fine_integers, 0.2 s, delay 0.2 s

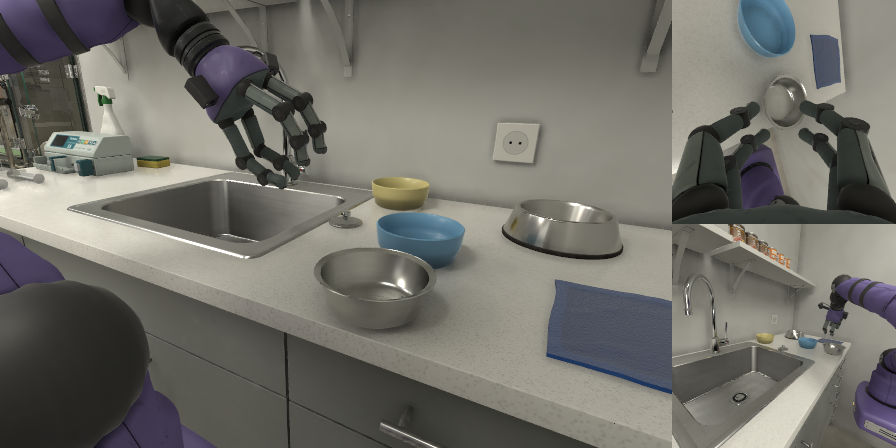R 342 -2 1075, 19 -65 -74, -19 -76 62, 44, tips 18 -34 147, 18 26 147, -18 26 147, -18 -26 147. Camera -27 -261 1145, 83 46 -32, 49 -87 1
34167,-223,107466,24220,-1527,3222,4381,1842,-3427,14708,1842,2555,14708,-1842,2555,14708,-1842,-2556,14707

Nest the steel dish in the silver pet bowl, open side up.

31086,-1398,102877,24512,3528,1544,1272,1842,-2003,14514,1842,1316,14362,-1842,1316,14362,-1842,-1316,14361
